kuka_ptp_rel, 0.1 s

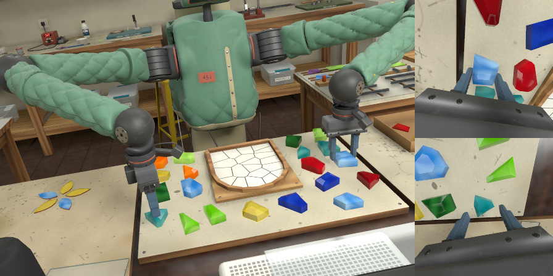R joints 112 48 -115 102 -78 79 -50, 793 -274 858, 0 0 -100, 99 17 0, 67. L joints 113 56 -117 119 98 -77 55, 672 272 825, -1 0 -100, -6 -100 1, 49. Torso joints 479. Camera 1546 -165 1371, -90 6 -43, 13 98 -13

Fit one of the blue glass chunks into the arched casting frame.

L: PTP_REL {A1 0.76, A2 -0.30, A3 0.43, A4 0.09, A5 0.76, A6 -0.55, A7 -0.93}
L: GRIP(39.0)
